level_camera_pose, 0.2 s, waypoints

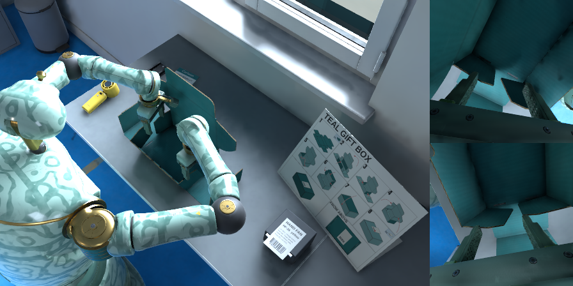R -68 1150 696, -1 100 -1, 69 1 72, 72. L -219 1159 894, 0 100 1, -44 1 -90, 80. Base. Camera 1261, 0 82 57, 100 0 0
R483787424499600499569501572072 L445790474500600501456501410080 B500500500

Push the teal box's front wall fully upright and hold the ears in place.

R487789428500600499570501572072 L445791473499600499456499410080
